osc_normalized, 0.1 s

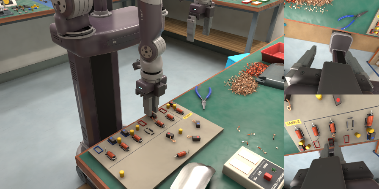R 354 -115 35, 0 0 -100, -1 -100 0, 19. L 289 216 202, -1 0 -100, 0 -100 0, 94. Base. Camera 819 -596 526, -61 58 -54, 69 72 -1

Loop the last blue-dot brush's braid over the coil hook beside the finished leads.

[0.061, 0.024, 0.040, 0.000, -0.002, -0.083, 0.61, 0.000, 0.000, 0.000, 0.000, 0.000, 0.000, -1.00, 0.000, 0.000, 0.000]
